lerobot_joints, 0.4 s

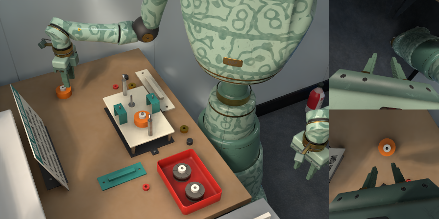R joints -3 12 60 95 146 128 -21, 171 -574 92, 1 0 -100, -99 -15 -1, 40. L joints 16 53 -60 108 62 -83 39, 273 278 39, 0 0 -100, -60 -80 0, 40. Torso joints 467. Base. Camera 1163 128 1059, -68 -23 -69, -32 95 0
{"right_j1.pos": -3.4, "right_j2.pos": 11.5, "right_j3.pos": 59.8, "right_j4.pos": 95.5, "right_j5.pos": 146.0, "right_j6.pos": 127.9, "right_j7.pos": -21.5, "right_grip.pos": 36, "left_j1.pos": 15.6, "left_j2.pos": 52.8, "left_j3.pos": -59.7, "left_j4.pos": 108.0, "left_j5.pos": 62.3, "left_j6.pos": -82.6, "left_j7.pos": 39.1, "left_grip.pos": 36, "t1.pos": 466.6, "forward.pos": 0.0, "left.pos": 0.0, "turn_left.pos": 0.0}

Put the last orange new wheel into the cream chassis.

{"right_j1.pos": 3.3, "right_j2.pos": 14.2, "right_j3.pos": 67.4, "right_j4.pos": 82.7, "right_j5.pos": 145.2, "right_j6.pos": 117.6, "right_j7.pos": -25.6, "right_grip.pos": 36, "left_j1.pos": 15.6, "left_j2.pos": 52.7, "left_j3.pos": -59.7, "left_j4.pos": 108.0, "left_j5.pos": 62.3, "left_j6.pos": -82.6, "left_j7.pos": 39.0, "left_grip.pos": 36, "t1.pos": 466.7, "forward.pos": 0.0, "left.pos": 0.1, "turn_left.pos": 0.0}
